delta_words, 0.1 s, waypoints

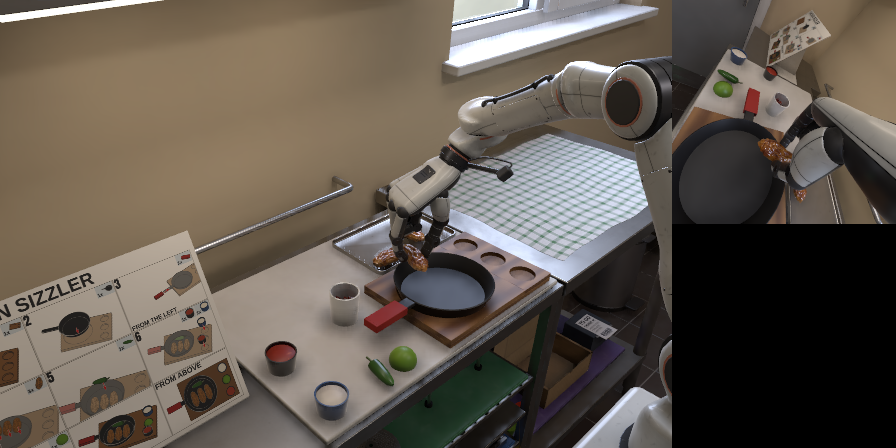R 162 693 1084, -2 100 2, -94 -2 -35, 15, tips 21 41 176, 22 90 177, 9 64 89, -15 61 80, -31 59 72. Base. Camera 798, 0 50 87, 100 0 0

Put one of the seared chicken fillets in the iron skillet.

R right 26 down 11 near 53 tipnear 1 ccw 17 tipright 1 close 15t503528491i504474491m500499500r500500500l501499501 B500500500
